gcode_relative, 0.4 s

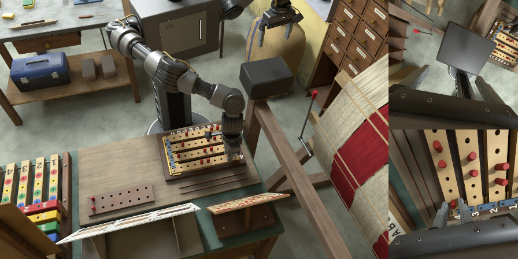R 623 -28 68, 0 0 -100, -98 20 0, 25. L 409 264 395, 0 0 -100, -2 -100 0, 110. Base. Camera 1230 -436 1129, -58 25 -78, 42 91 -2

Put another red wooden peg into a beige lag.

T1 G91 G1 X-8.2 Y-7.1 Z34.4
